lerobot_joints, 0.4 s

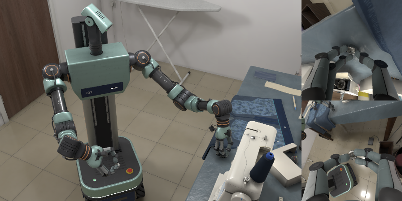R joints 56 -2 69 52 -110 63, 637 -46 127, 3 75 -66, 82 -39 -41, 10, tips 0 -13 129, 12 12 131, -12 15 131. L joints 43 35 75 32 -99 -78, 639 483 20, 36 0 -93, -32 94 -12, 9, tips 0 15 145, 12 -18 147, -12 -3 145. Torso joints 483. Camera 1556 -199 1131, -77 26 -59, 32 95 0
{"right_j1.pos": 56.1, "right_j2.pos": -2.0, "right_j3.pos": 69.0, "right_j4.pos": 51.6, "right_j5.pos": -110.4, "right_j6.pos": 62.5, "right_grip.pos": 8, "right_thumb_x.pos": 0.0, "right_thumb_y.pos": -13.4, "right_thumb_z.pos": 129.1, "right_index_x.pos": 11.5, "right_index_y.pos": 12.3, "right_index_z.pos": 131.1, "right_middle_x.pos": -11.5, "right_middle_y.pos": 15.0, "right_middle_z.pos": 130.8, "left_j1.pos": 42.5, "left_j2.pos": 34.5, "left_j3.pos": 75.0, "left_j4.pos": 32.2, "left_j5.pos": -98.6, "left_j6.pos": -78.4, "left_grip.pos": 7, "left_thumb_x.pos": 0.0, "left_thumb_y.pos": 15.5, "left_thumb_z.pos": 145.1, "left_index_x.pos": 11.5, "left_index_y.pos": -17.9, "left_index_z.pos": 146.7, "left_middle_x.pos": -11.5, "left_middle_y.pos": -3.1, "left_middle_z.pos": 145.3, "t1.pos": 482.6}

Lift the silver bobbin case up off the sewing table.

{"right_j1.pos": 56.1, "right_j2.pos": -2.0, "right_j3.pos": 69.0, "right_j4.pos": 51.6, "right_j5.pos": -110.4, "right_j6.pos": 62.6, "right_grip.pos": 0, "right_thumb_x.pos": 0.0, "right_thumb_y.pos": -9.9, "right_thumb_z.pos": 126.8, "right_index_x.pos": 11.5, "right_index_y.pos": 9.7, "right_index_z.pos": 129.9, "right_middle_x.pos": -11.5, "right_middle_y.pos": 12.4, "right_middle_z.pos": 129.6, "left_j1.pos": 42.6, "left_j2.pos": 34.5, "left_j3.pos": 74.9, "left_j4.pos": 32.1, "left_j5.pos": -98.6, "left_j6.pos": -78.5, "left_grip.pos": 12, "left_thumb_x.pos": 0.0, "left_thumb_y.pos": 19.4, "left_thumb_z.pos": 145.3, "left_index_x.pos": 11.5, "left_index_y.pos": -21.3, "left_index_z.pos": 146.8, "left_middle_x.pos": -11.5, "left_middle_y.pos": -6.9, "left_middle_z.pos": 145.2, "t1.pos": 482.5}
